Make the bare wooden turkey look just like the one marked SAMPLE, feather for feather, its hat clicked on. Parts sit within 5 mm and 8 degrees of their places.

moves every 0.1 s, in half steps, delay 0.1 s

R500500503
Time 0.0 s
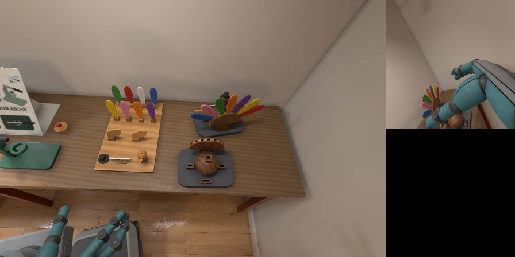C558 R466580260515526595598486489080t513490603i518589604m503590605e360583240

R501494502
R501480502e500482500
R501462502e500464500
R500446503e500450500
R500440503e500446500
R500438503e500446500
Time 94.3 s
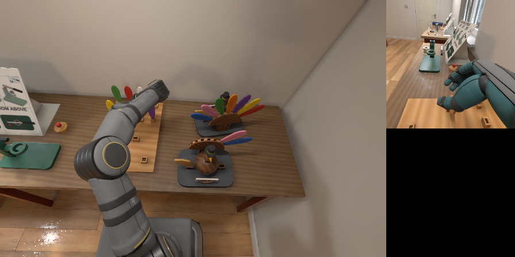C558 R438646346462576448413489548023t512521605i518557605m503557605e460593288

R493498542490546507500e485502493
R491498540491546509500e484502491
R493498542491546509500e479504490
R493500542491546509500e478504489
R491500543490546507500
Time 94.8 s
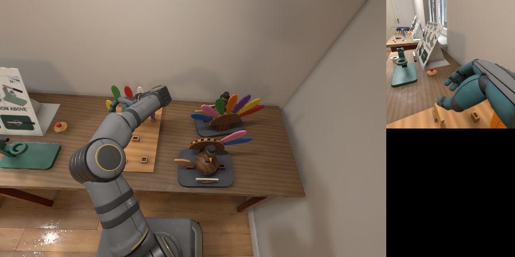C558 R435645355441570459435490575023t512521605i518557605m503557605e457593287

R489498544490546507500
R488498545491546509500
R489498547491548509500
R489498547491548509500
R488498550490546507500
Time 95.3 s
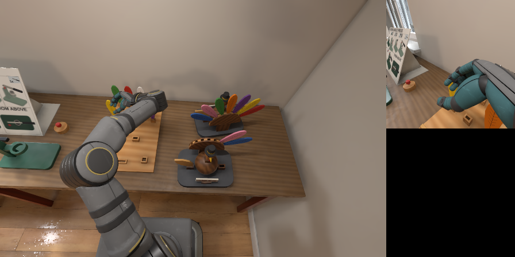C558 R432645367425563479467493594023t512521605i518557605m503557605e453592284

R488498552490546507500
R483502553491546509500
R478514549491542509500
R475526542493534507500
R483524529495522503500
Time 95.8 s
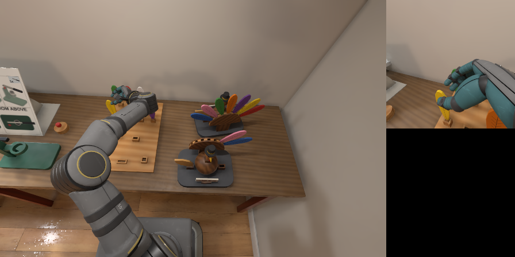C558 R428646377418558497496499600023t512521605i518557605m503557605e450593282

R491514516498512501500
R498504504
R500500500
hold
hold
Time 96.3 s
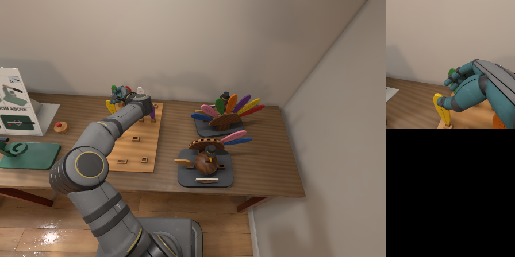C558 R426649380418557503503500600023t512521605i518557605m503557605e448595282

R497510500
R490524500
R486540500502500499500
R481548501
R481550501
R481548501
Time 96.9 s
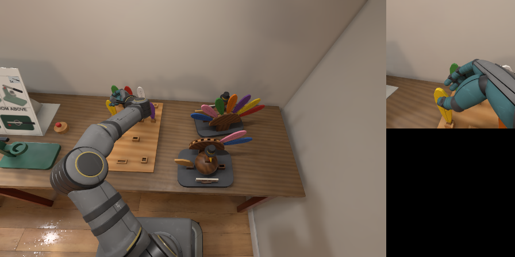C558 R424654380418557503503500600023t512521605i518557605m503557605e447598283

R486540500
R490530500
R494518499
hold
hold
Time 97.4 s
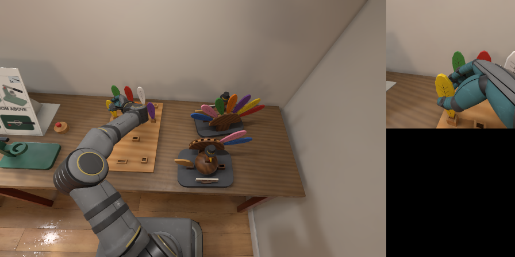C558 R421662380418558503503499600023t512521605i518557605m503557605e445602284

hold
hold
Rt501510500i500492500m500492501
hold
Ri500492500m500491501
Ri499493500m501493500
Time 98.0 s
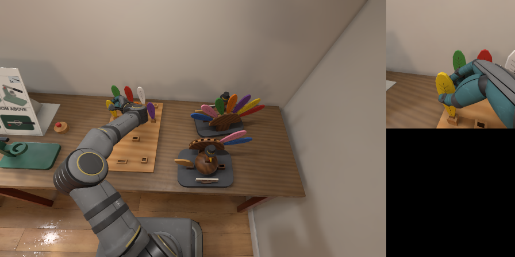C558 R421663380418557503503499600009t513529605i518551605m503551606e445602284

Rm501496499
Rt500501500
Rt500503499i500497499m500498498
Rt500505499i500497499m500497499
Rt500506498i500496498m500496499
Rt500507497
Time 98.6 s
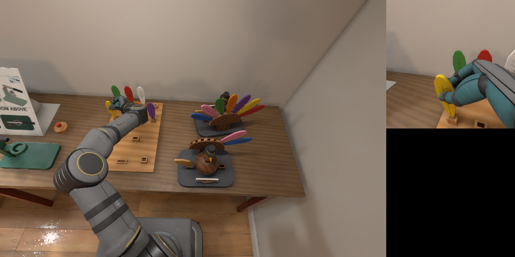C558 R421663380418557503503499600003t513530605i518546606m504546605e445602284

Rt500509497m499496499
Rt500510496
hold
hold
R503482500
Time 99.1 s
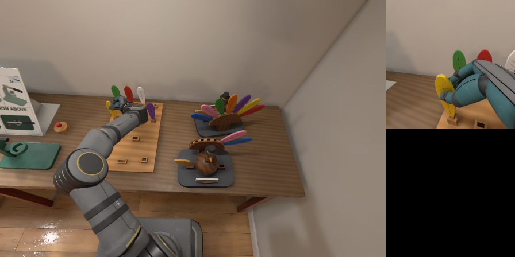C558 R421663380418557503503499600002t513531604i518546605m502545606e445602284

R504466499
R513448494499500498500e493480483
R526440484499500496500
R549440468498500494500
R574446456500500490500
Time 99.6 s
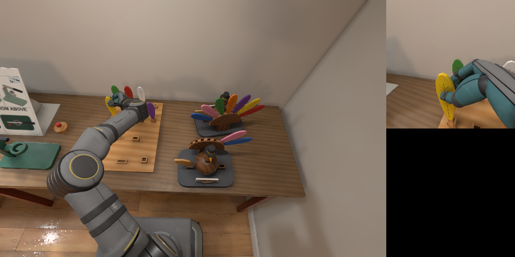C558 R423654378419559503503500600001t513532604i518546605m502545606e445599282

R595452441500498486500
R610456433499498481500
R616456429499498474500e526434457
R618458428499498471500e528436453
R615458427499498467500
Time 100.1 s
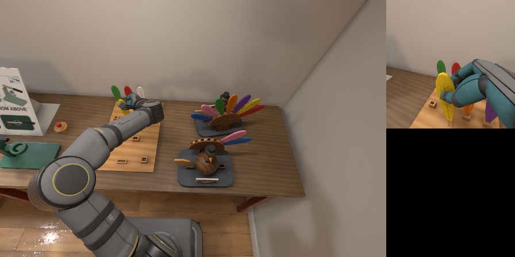C558 R444645366427569503503499600001t513532604i518547605m502545606e447587274

R615458427498496465500
R615458427498496462500
R615458427497496461500
R615458427499498460500e499482457
R613458428499498460500e492490464
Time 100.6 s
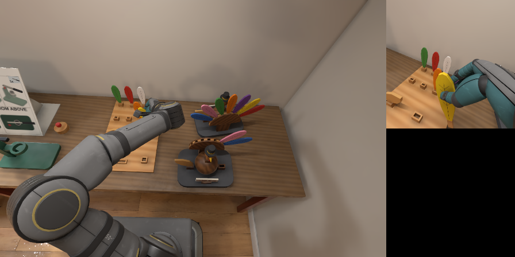C558 R471636349450587502501499600001t513532604i518547605m502545606e451576261

R608462432498498462500e490498475
R601466439498498465500e491500484
R588480451498498472500e497500495
R576494462498498477500e504498502
R560510478e511496509
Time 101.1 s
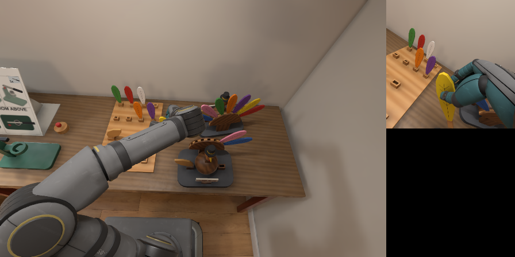C558 R490630337470595501501499600001t513532604i518547605m502545606e450576258

R545520488e516494513
R527518496
hold
hold
R503500500
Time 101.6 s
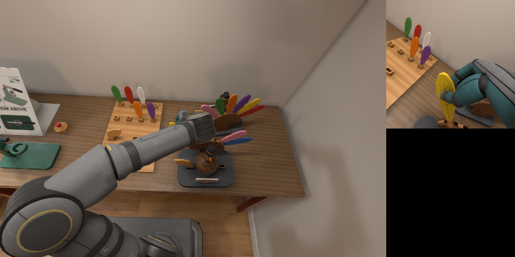C558 R497633334474597500500500600001t513532604i518547605m502545606e452575260

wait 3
R503502500505498497500
R504504499509498496500
R507506500514496495500
R507506500517496496500
R506506501517494496500
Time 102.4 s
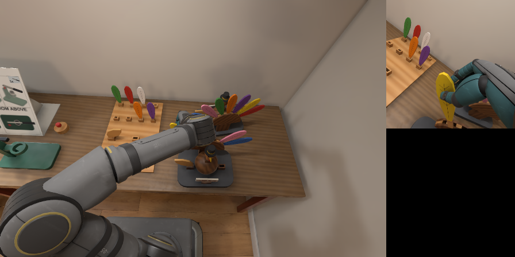C558 R498634334476597504499495600001t513532604i518547605m502545606e452574259

R504506499515496497500
R504504499510498498500
hold
hold
hold
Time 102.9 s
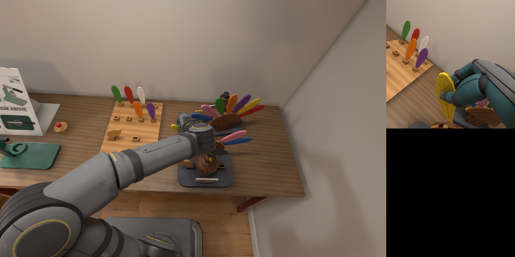C558 R498635334478597513496486599001t513532604i518547605m502545606e453573257

hold
R504502502
R504504502500498500500
R506506501
R506506501
R508506501
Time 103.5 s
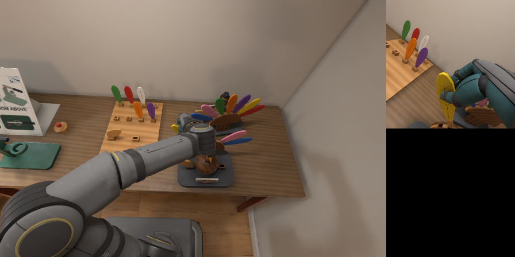C558 R499636335478597513495485599001t513532604i518547605m502545606e454573257

R506506501
hold
hold
hold
R508506501
R514514500e511498512
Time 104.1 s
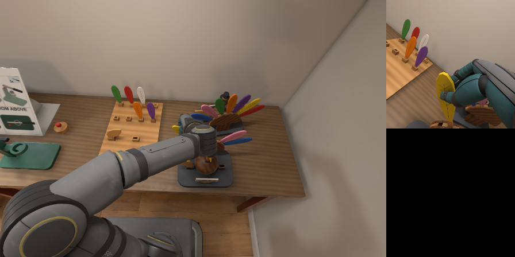C558 R500636335478597513495485599001t513532604i518547605m502545606e455572258

R522520500501502502500
R522522500
R514516500
hold
R503502500
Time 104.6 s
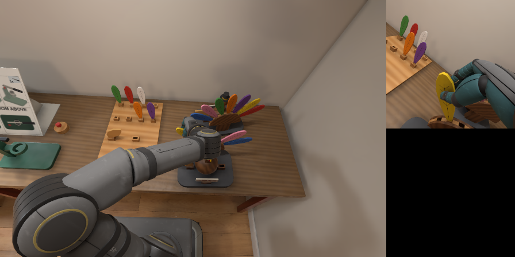C558 R503640334477596514496485599001t513532604i518547605m502545606e459571260

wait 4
R503502500
hold
hold
hold
Rt499500500i500499500m501500500
R502502503t499500500i500499500m500499500
Rt500499500i500501500m500501500
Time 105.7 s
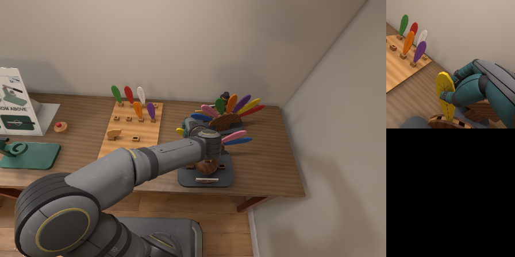C558 R503641334478596514496485599003t513531604i518547606m502546606e459571260

Rt500499500i500502500m499502500
Rt500498500i500503500m500503500
Rt500497500i500503500m500503500
Rt500492500i500507500m500510499
Rt500494500m501509499
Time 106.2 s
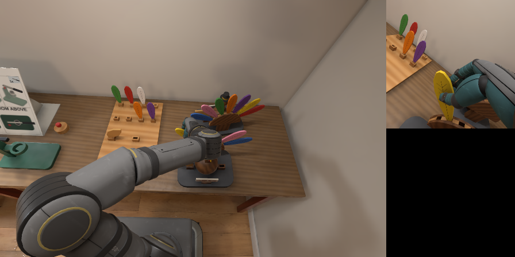C558 R503641335478596514496485599009t513528604i518550606m502549606e459571260

Rt500495500
Rm501502500
Ri500501500
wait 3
R493474497
R484450499e469510483
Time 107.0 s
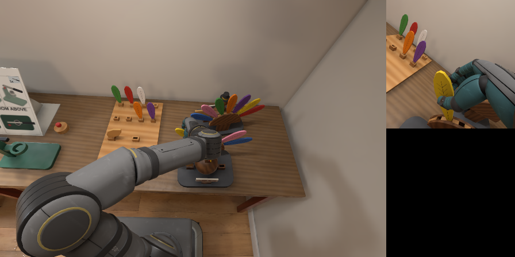C558 R503641335478596514496485599021t513522604i518556606m503557605e459571260

R470432506500500503500e462514480
R459434521499500508500e472512488
R450464554495500521500e506500508
R442500584490502531500e534494535
R436530608489502540500e546502563
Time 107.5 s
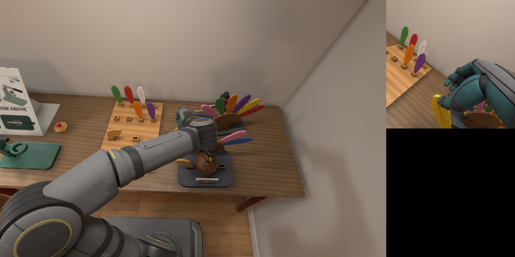C558 R497630338473596513497486599021t513522604i518556606m503557605e454573258

R432542616490502541500e538520583
R432546619491502543500e528540595
R433548617491504543500
R437552612491504543500
R440552603491504540500
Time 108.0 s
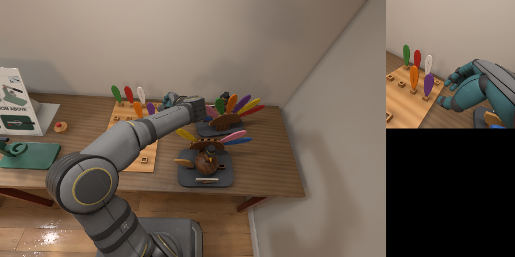C558 R482637361448585505501494600021t513522604i518556606m503557605e461578275

R447556585494502533500
R454556564496502525500
R470542538e498544533
R485522518500502507500e494526516
hold
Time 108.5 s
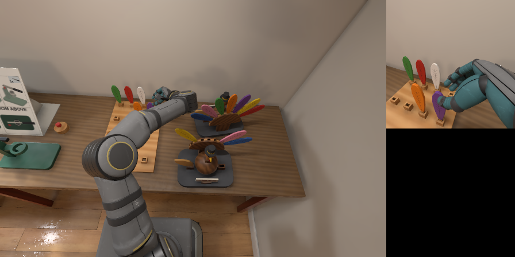C558 R470648378430571502503500600021t513522604i518556606m503557605e464592289

hold
R503500500
hold
R498508501
R492522503
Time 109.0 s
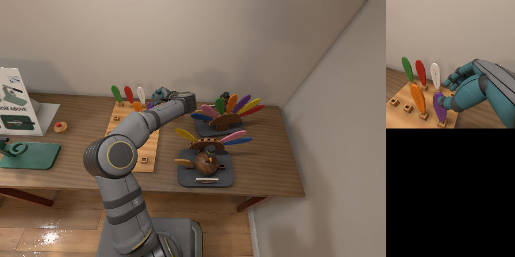C558 R470649378429571502503500600021t513522604i518556606m503557605e463592290

R488538504500502500500e482526510
R482550503e476534512
R483552500e478534510
R486544500
R490532500
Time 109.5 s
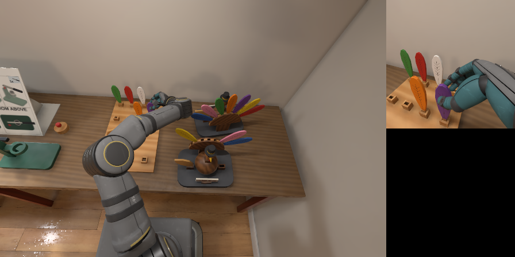C558 R467657379430571503504500600021t513522604i518556606m503557605e460597291

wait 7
R500498500
hold
hold
R502498499t501509500i500492500m500491500
hold
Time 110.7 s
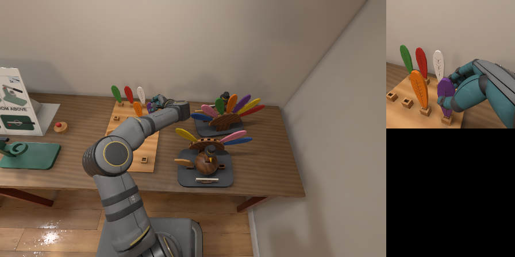C558 R465660379430571503504500600021t513522604i518556606m503557605e459599292

Ri500492500m500491500
Rt500504500i500494499
Rm500497500
Rt499502500
Rt499503500i499496499
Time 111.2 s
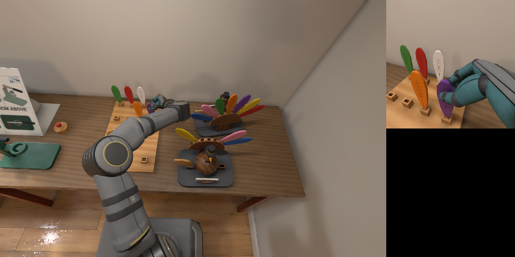C558 R465660379430571503504500600004t514530605i518547605m503547606e459599292

Rt499505500i499495499m501498499
Rt499506499i499495499m501497498
Rt499508498i499495499m502497498
Rt499509497i499495498m501497498
Rt500509496
